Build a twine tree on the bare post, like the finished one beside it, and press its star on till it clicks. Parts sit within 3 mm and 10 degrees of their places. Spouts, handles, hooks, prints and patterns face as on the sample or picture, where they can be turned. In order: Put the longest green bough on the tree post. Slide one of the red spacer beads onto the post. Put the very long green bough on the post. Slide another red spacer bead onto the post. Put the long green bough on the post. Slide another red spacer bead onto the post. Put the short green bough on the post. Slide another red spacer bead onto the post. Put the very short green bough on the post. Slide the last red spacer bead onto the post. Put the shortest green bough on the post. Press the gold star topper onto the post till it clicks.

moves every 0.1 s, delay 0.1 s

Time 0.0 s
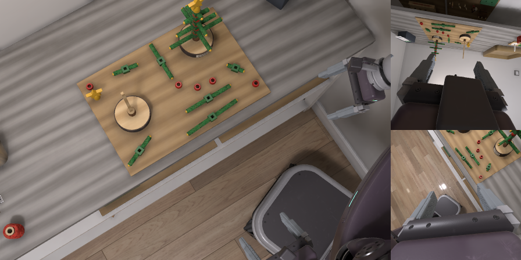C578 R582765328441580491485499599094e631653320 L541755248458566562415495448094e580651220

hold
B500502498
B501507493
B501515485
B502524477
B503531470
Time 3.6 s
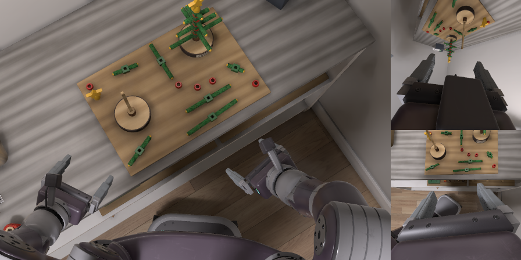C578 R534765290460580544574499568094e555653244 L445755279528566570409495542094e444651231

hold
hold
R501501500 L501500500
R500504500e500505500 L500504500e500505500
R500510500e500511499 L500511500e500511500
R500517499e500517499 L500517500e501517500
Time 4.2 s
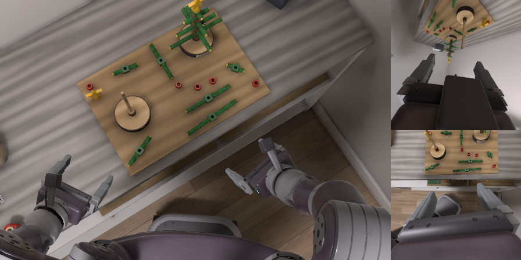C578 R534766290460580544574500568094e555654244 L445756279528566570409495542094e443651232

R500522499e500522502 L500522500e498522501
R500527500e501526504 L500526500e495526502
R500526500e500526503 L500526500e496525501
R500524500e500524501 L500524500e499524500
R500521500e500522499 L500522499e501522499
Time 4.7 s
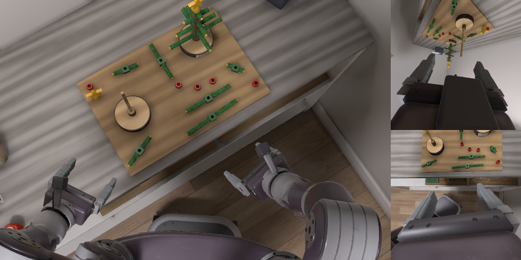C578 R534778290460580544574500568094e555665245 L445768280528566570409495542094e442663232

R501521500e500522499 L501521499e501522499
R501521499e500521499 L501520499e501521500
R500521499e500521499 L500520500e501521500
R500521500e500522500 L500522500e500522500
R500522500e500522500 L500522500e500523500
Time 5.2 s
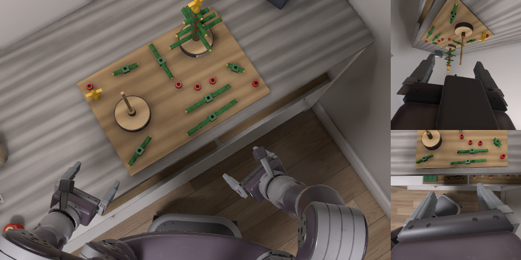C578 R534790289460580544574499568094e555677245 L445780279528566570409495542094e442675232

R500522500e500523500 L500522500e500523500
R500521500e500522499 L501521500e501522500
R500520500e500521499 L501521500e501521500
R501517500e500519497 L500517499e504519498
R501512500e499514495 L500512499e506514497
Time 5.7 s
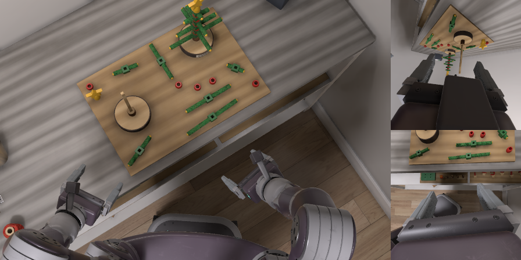C578 R534802290460580544574499568094e555689245 L445792280528566570409495542094e442687232

R500506499e499507497 L500506500e504507498
R500502499e500503499
Re500501500
hold
hold
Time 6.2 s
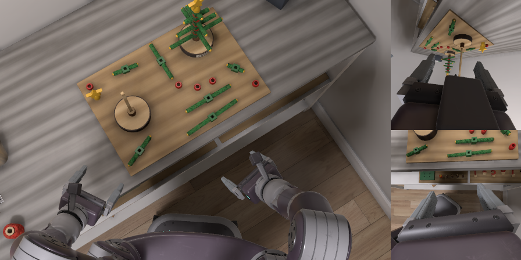C578 R534805290460580544574499568094e555693243 L445795280528566570409495542094e444691231

R505500501500502500500 L502499501500503501500
R512500502500505500500 L504499504500506503500
R523500503500509500500 L506499507499511505500
R533500504500513500500 L508499510498515507500
R540500503500517500500 L510499511498517507500
R543500502500518500500 L511499512499518508500
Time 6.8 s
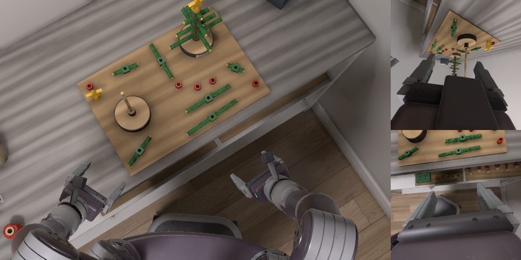C578 R543805291465580549581500558094e558693243 L447795282534569564417490555094e445690233

R541499499500517499500 L512499512499518508500
R538499497500516499500 L512499513499518508500
R528500497500512499500 L512499514500517509500
R518500498500507499500 L512500514500517509497
R509499499500504499500 L512500515500517509500
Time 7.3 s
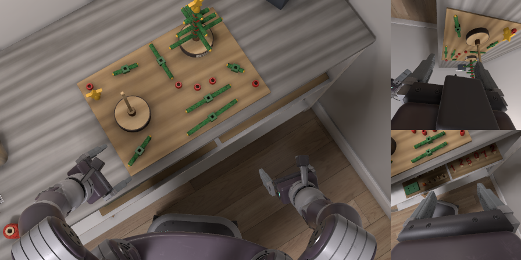C578 R563805290480580557594500533094e564693240 L453795290541577549442481579094e448689237

L513500515500517510496
L514500515501516511500
L514500515501516511496
R500500499 L515500515502516510500
L515501516503516511496
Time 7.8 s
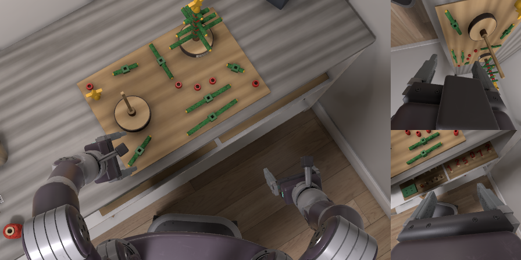C578 R565805290483580557595499530094e564693239 L461795298539585536473473592084e451688243

L515502515503515511500
L515502515504515511495
L515502515504515511500
L515502514505515511495
L515503514506515511500
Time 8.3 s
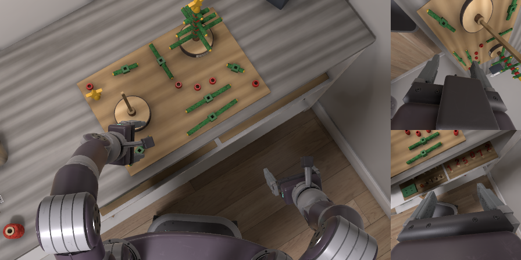C578 R565805290483580557595499530094e564693239 L469796307530590531507466594075e455688249

L514503513506515511496
L514503513506515511500
L514504512506515511495
L515505511507515510500
L514505511507515509495
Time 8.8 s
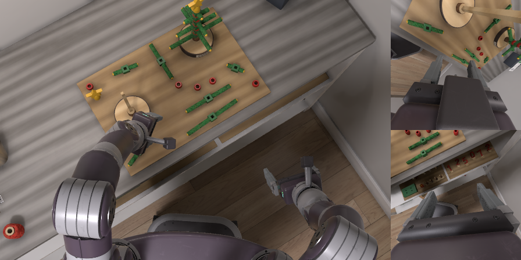C578 R565805290483580557595499530094e564693239 L477799314519592533539462584061e461689255

L513504510507516509500
L513505510508516509495
L514506509508516509500
L513505508507516508496
L513505508507516508500
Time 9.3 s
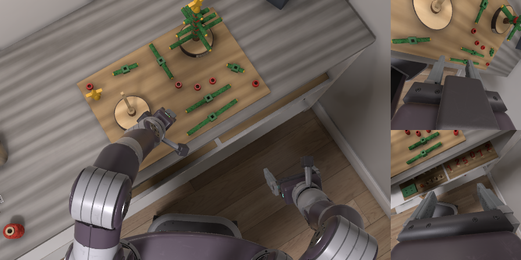C578 R565805290483580557595499530094e564693239 L484802320514590540568462563051e466693259

L512506507508516508497
L512507506508516507500
L512506506507517506500
L512507505507517506500
L511507505507517506500
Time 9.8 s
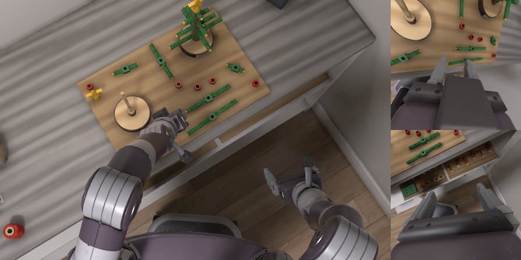C578 R565805290483580557595499530094e564693239 L491806324514587548588467534044e469700259

L511507505507518506500
L511507504506518505500
L510508503506517505500
L509508502506516504500e495525488
Re502499503 L508507501505514503500e497517494
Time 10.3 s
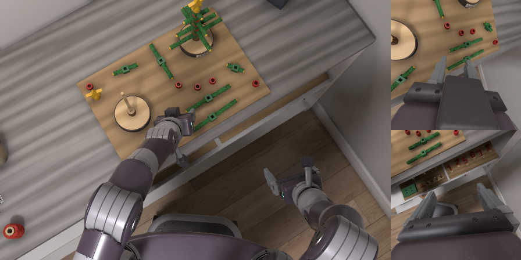C578 R565805290483580557595499530094e564693239 L497810328521583552597475501044e468712253

L507505501504512502500e498511499
L506504502504511502500e499508501
Re499501500 L506506501504512502500e499510501
L508506501506515503500
L509507502507518503500e498513502
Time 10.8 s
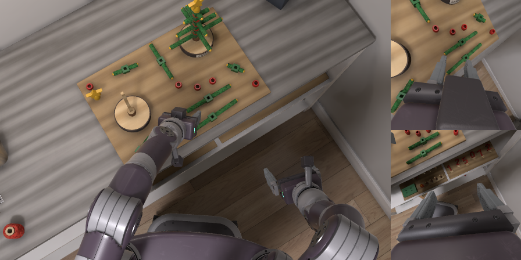C578 R565805290483580557595499530094e564693240 L501814329529580553595481477044e467719252

Re500500501 L509508501507519503500e499510506
L509508501507519502500e500508510
Re500500501 L509508501507518501500e500509510
L510509501507518501500
L510511501507519501500e501511514
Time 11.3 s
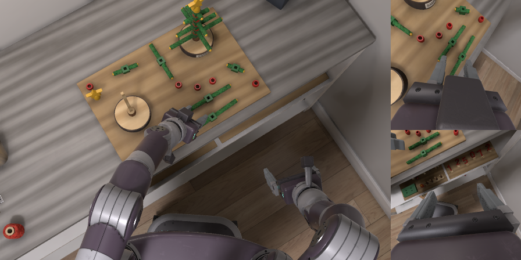C578 R565805290483580557595499530094e564693240 L506819330542575551583490445044e467725256

L512513501507518501500e502511518
Re500500501 L515516502507517500500e504515518
L516516502506514500500e505516518
L513513502504509500500e506511516
L509509501
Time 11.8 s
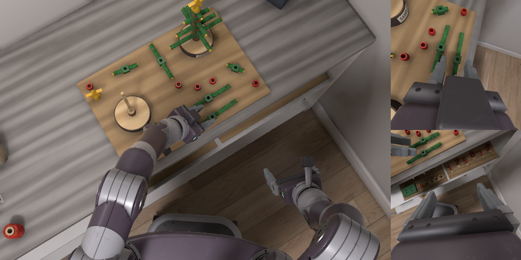C578 R565805290483580557595499530094e564692240 L513826331556570544562499422044e468732264

L504504500500501499500
hold
hold
hold
hold
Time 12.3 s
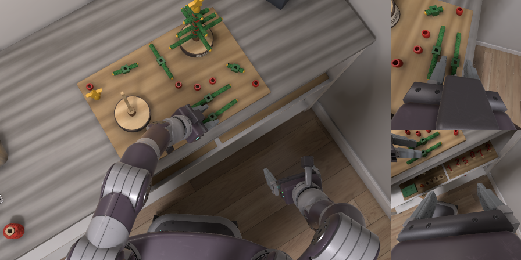C578 R565805290483580557595499530094e564692240 L516829332558569543559500420044e470734267

hold
R499499499
L499498498
hold
L500499499
hold
L501500500
L503502501
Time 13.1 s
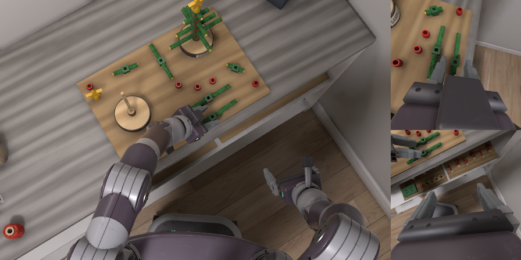C578 R565805290483580557595499530094e564692240 L516829331558569543559500420044e470734267

L505506503e505503508
L508511505e507507511
L508513505501499501500
L504511503
L501506501500500500500
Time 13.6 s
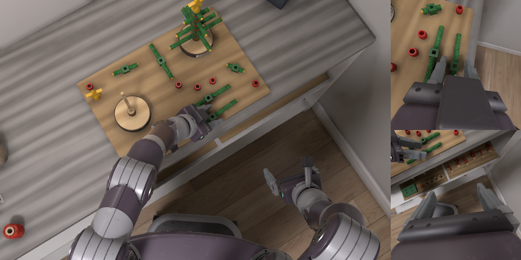C578 R565805290483580557595499530094e564692240 L519833334557570543560500420044e472737270

hold
hold
L500499499500500500486
hold
hold
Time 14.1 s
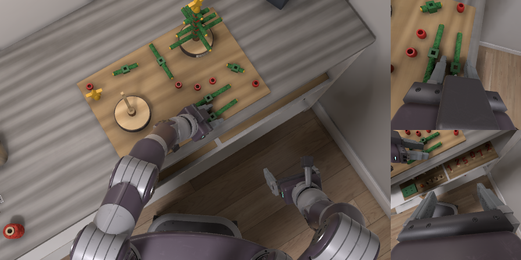C578 R565805290483580557595499530094e564692240 L519835334557570543560500420039e473739271

hold
L499499499501500500470
hold
L500498499
L500494499
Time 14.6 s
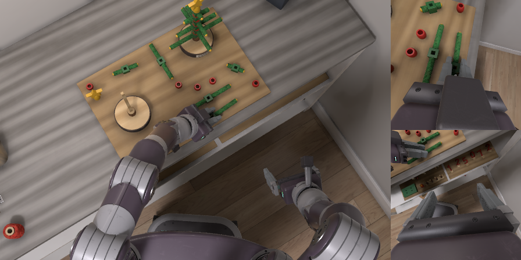C578 R565805290483580557595499530094e564692240 L519835334557570543560501420022e473739271

L499488499
L499477500499496500500
L500468500498492501500
L501461501498488502500
L501459501497484503500
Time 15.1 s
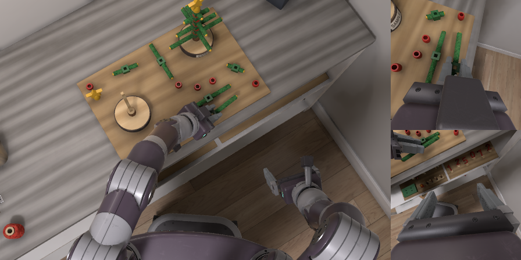C578 R565805290483580557595499530094e564692240 L519826334554570546564500423022e473732267

L500459501497482503500
L500459501497482503500
L499456500498482502500
L499453500500482501500
L498457500503486499500
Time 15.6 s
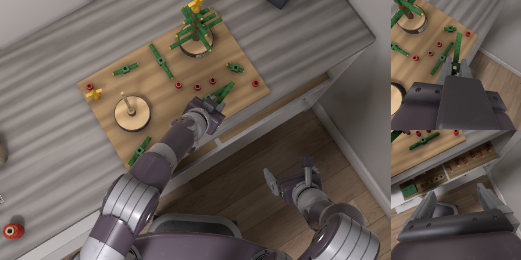C578 R565805290483580557595499530094e564692240 L519805335535575556585500447022e475715257

L497464500506490498500
L497468500507493497500e491495480
Re500500499 L496470500508495497500e493487486
L495473500508498497500e495483490
Re498501497 L494477499508499497500e495483494
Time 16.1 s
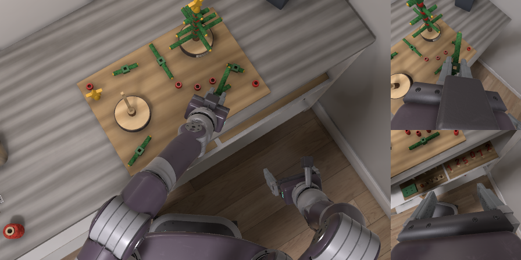C578 R565805290483580557595499530094e564692240 L518785335527567569593501463022e471708247

L494477499507500497500
L492479500507502497500
L487483501505505498500
L482488501502507499500
L480490501501508500500
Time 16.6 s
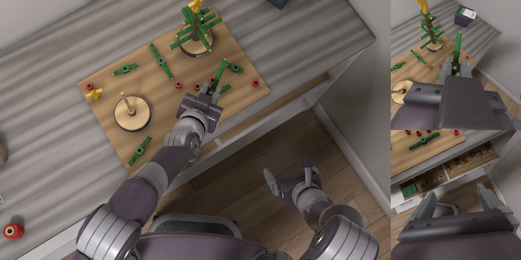C578 R565805290483580557595499530094e564693240 L514774335532557576592502460022e468700243

L478492502500509501500
L477496502499511501500
L476498502498512502500
L473498502497514502500
L468497502497517503500
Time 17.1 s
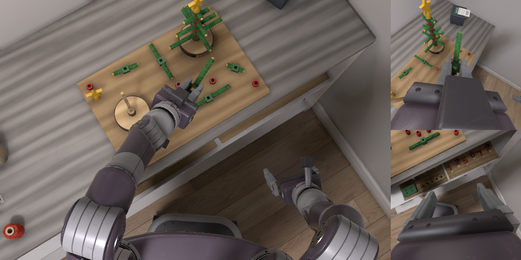C578 R565805290483580557595499530094e564693240 L502771336544558569583502444022e463691247

L465498501496518503500
L464498502496518504500
L464498503497518504500
R500499499 L464497502497519503500
L461498502497518503500
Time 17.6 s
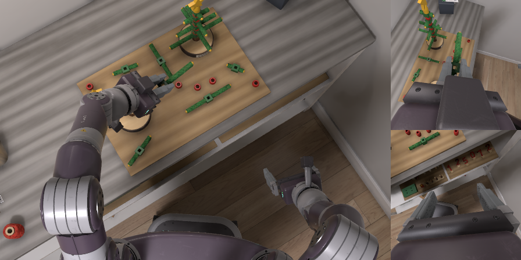C578 R565805290483580557595499530094e564693240 L484770336559565548561502421022e454689256

L457499503497516503500
L457502503498512503500
L462504503500507502500
L472503503501503501500
L481501502
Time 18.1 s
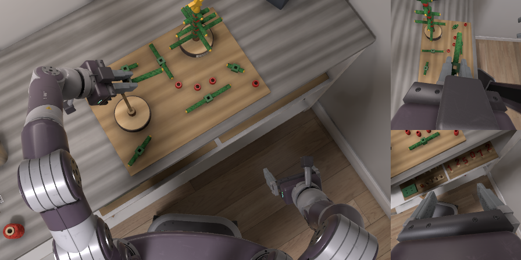C578 R565805290483580557595499530094e564693240 L463772337566570529540499408022e443694266

L490500501
hold
hold
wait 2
L501499499
hold
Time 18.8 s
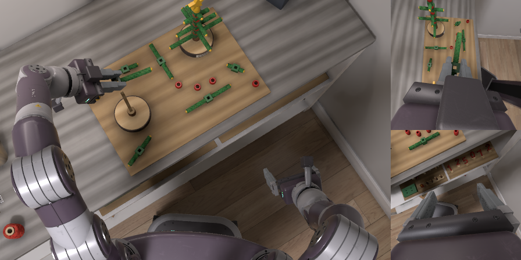C578 R565805290483580557595499530094e564693240 L457772338566570529540500408022e440695267

L501499499
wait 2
L501501497500498500500
L502504495500495500500
L503507492500491500500
L503511490500488500500
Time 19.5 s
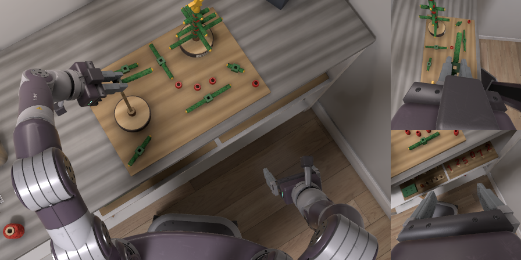C578 R565805290483580557595499530094e564693240 L458774337564570532544500410022e441695266

L503513491500491500500
L501512494500495501500
L500510498
L500510499500500500500
L501515499
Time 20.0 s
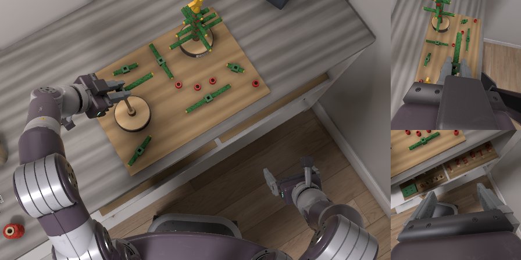C578 R565805290483580557595499530094e564693240 L459780334560570539554500416022e442694264

L500522499
L500530499
L500537499
L500540498
L500540498
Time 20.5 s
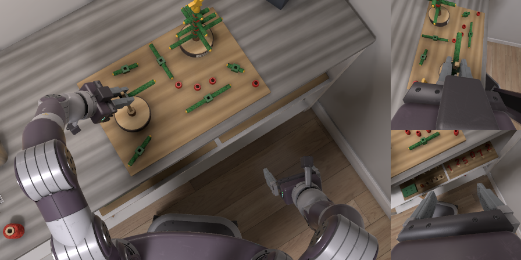C578 R565805290483580557595499530094e564693240 L459796335561570538554500416022e439700271

L500540498
L500540498
L500538498
L500534498
L500524498
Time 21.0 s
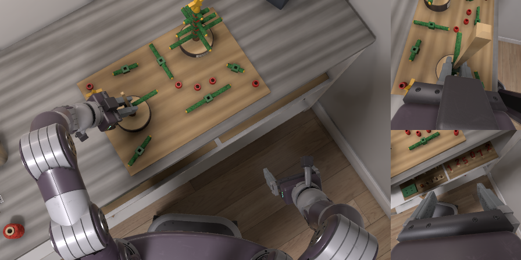C578 R565805290483580557595499530094e564693240 L459817335561569539554500416022e435714281

L500514499
L500505499
hold
hold
L500499499500500500517
